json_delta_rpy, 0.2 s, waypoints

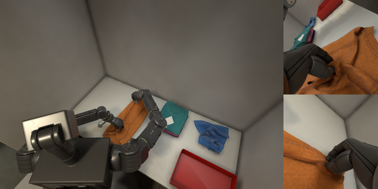R 648 -206 27, 2 3 -100, 74 67 3, 4, tips 13 32 104, 18 49 105, 4 49 105, -11 48 102, -24 50 92. L 383 -92 31, -1 -5 -100, 24 97 -5, 0, tips 14 -37 102, 18 -51 105, 3 -48 104, -11 -44 102, -24 -46 92. Base. Camera -119 -267 1069, 62 0 -78, -1 -100 -1

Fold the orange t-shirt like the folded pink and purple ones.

{"right": {"position": {"x": -1.1, "y": -1.6, "z": -2.2}, "grip": 0.21, "thumb": {"thumb_x": -0.8, "thumb_y": -8.6, "thumb_z": 1.3}, "index": {"index_x": 0.1, "index_y": 4.8, "index_z": 0.5}, "middle": {"middle_x": 0.0, "middle_y": 5.2, "middle_z": 0.5}, "ring": {"ring_x": 0.0, "ring_y": 5.7, "ring_z": 0.0}, "little": {"little_x": 0.5, "little_y": 5.5, "little_z": 0.0}}, "left": {"position": {"x": -3.3, "y": -5.6, "z": -3.1}, "thumb": {"thumb_x": 0.0, "thumb_y": -5.0, "thumb_z": -2.0}, "index": {"index_x": -0.4, "index_y": 8.0, "index_z": -2.5}, "middle": {"middle_x": 0.1, "middle_y": 1.5, "middle_z": -0.6}, "ring": {"ring_x": 0.0, "ring_y": -0.8, "ring_z": 0.0}, "little": {"little_x": 0.0, "little_y": -1.0, "little_z": 0.0}}}
